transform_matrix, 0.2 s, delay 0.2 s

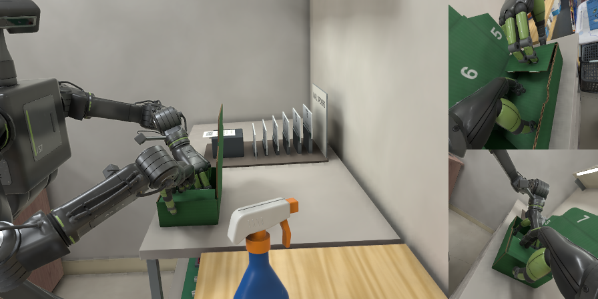R 439 -124 886, 2 38 -93, 6 92 38, 50, tips 14 15 124, 24 79 125, 7 81 125, -9 40 66, -22 40 59. L 464 -3 837, 0 0 -100, -69 73 0, 69, tips 16 -6 125, 24 -90 125, 7 -91 125, -10 -41 64, -22 -40 58. Base. Camera 606 -1010 1272, -4 96 -29, 100 3 -7
right matrix: -0.998 0.059 0.023 0.439 0.064 0.923 0.379 -0.124 0.001 0.379 -0.925 0.886; gripper: 0.050; thumb: 0.014 0.015 0.124; index: 0.024 0.079 0.125; middle: 0.007 0.081 0.125; ring: -0.009 0.040 0.066; little: -0.022 0.040 0.059
left matrix: -0.728 -0.686 -0.001 0.464 -0.686 0.728 -0.003 -0.003 0.002 -0.002 -1.000 0.837; gripper: 0.069; thumb: 0.016 -0.006 0.125; index: 0.024 -0.090 0.125; middle: 0.007 -0.091 0.125; ring: -0.010 -0.041 0.064; little: -0.022 -0.040 0.058
base: 0.000 0.000 0.000

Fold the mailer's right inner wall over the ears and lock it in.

right matrix: -0.998 0.059 0.024 0.440 0.064 0.911 0.408 -0.121 0.002 0.409 -0.912 0.884; gripper: 0.049; thumb: 0.015 0.015 0.124; index: 0.024 0.078 0.125; middle: 0.006 0.080 0.126; little: -0.021 0.040 0.060
left matrix: -0.727 -0.687 -0.003 0.463 -0.687 0.727 -0.002 0.001 0.003 0.001 -1.000 0.821; gripper: 0.071; thumb: 0.015 -0.004 0.125; index: 0.023 -0.089 0.125; middle: 0.006 -0.090 0.126; little: -0.021 -0.040 0.059
